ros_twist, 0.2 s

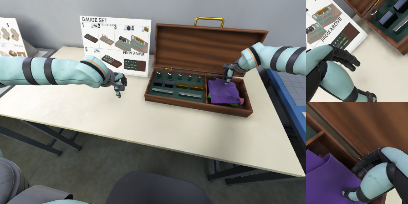R 669 -251 64, -14 1 -99, 99 -7 -14, 31, tips 13 18 105, 17 61 105, 3 61 105. L 468 234 119, 0 0 -100, -100 -2 0, 56, tips 12 -5 105, 18 -74 105, 3 -73 105. Base. Head 11 46. Camera 140 16 514, 58 14 -80, 20 -98 -3

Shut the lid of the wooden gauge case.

right_twist: {linear: {x: -0.003, y: 0.004, z: 0.031}, angular: {x: 0.00, y: 0.00, z: 0.00}}
right_gripper: {position: 0.030}
right_thumb: {thumb_x: 0.000, thumb_y: 0.000, thumb_z: 0.000}
right_index: {index_x: 0.000, index_y: 0.000, index_z: 0.000}
right_middle: {middle_x: 0.000, middle_y: 0.000, middle_z: 0.000}
left_twist: {linear: {x: 0.000, y: 0.000, z: 0.000}, angular: {x: 0.00, y: 0.00, z: 0.00}}
left_gripper: {position: 0.056}
left_thumb: {thumb_x: 0.000, thumb_y: 0.000, thumb_z: 0.000}
left_index: {index_x: 0.000, index_y: 0.000, index_z: 0.000}
left_middle: {middle_x: 0.000, middle_y: 0.000, middle_z: 0.000}
cmd_vel: {linear: {x: 0.000, y: 0.000}, angular: {z: 0.00}}
head: {pan: 0.00, tilt: 0.00}
